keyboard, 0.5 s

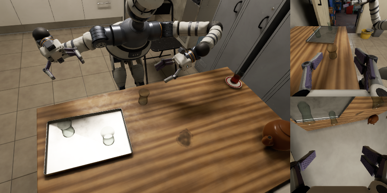R -265 479 534, 67 17 -73, 74 -27 62, 120. L 139 561 643, -82 45 -35, -39 0 92, 90. Camera 715, 7 75 65, 100 -10 0

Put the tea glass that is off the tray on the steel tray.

L> a37 f51 s47 i2 q1 l4
